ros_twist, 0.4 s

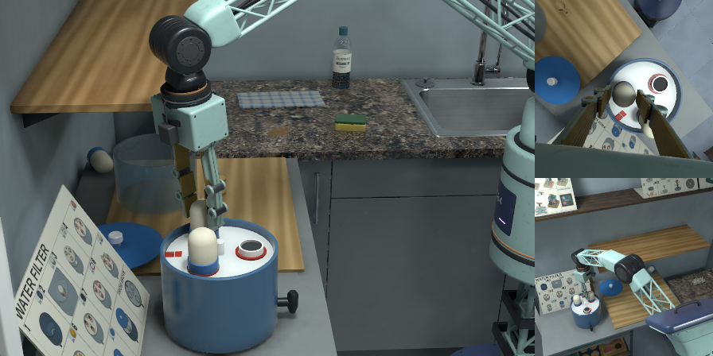R 888 409 212, -8 -6 -99, -65 76 0, 63. Camera 837 1749 946, -5 -89 -45, -100 5 0

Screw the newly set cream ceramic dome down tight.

twist: {linear: {x: -0.002, y: 0.002, z: -0.002}, angular: {x: 0.00, y: 0.00, z: 1.12}}
gripper: {position: 0.063}
